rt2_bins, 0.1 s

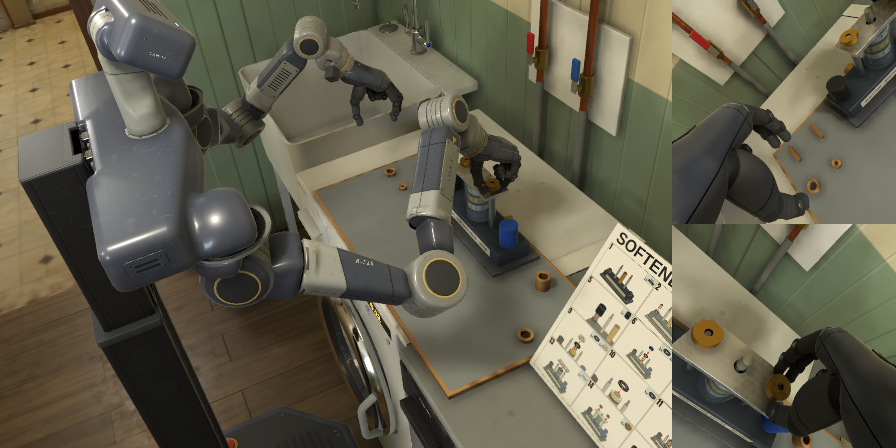R 613 -46 1024, 0 -1 -100, 100 8 0, 29, tips 14 26 124, 24 70 125, 6 69 125, -9 40 63, -21 39 57. L 504 252 1065, 0 0 -100, -97 26 0, 60, tips 15 -9 124, 24 -84 125, 7 -85 126, -10 -40 66, -21 -40 59. Base. Camera 44 -940 1839, 20 74 -64, 92 -37 -15

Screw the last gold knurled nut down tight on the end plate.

0 128 128 128 129 128 167 179 129 127 128 128 128 128 128 128 128 128 128 128 127 128 129 128 128 128 128 128 128 95 128 128 128 128 128 128 128 128 128 128 128 128 128 128 128 128 128 128
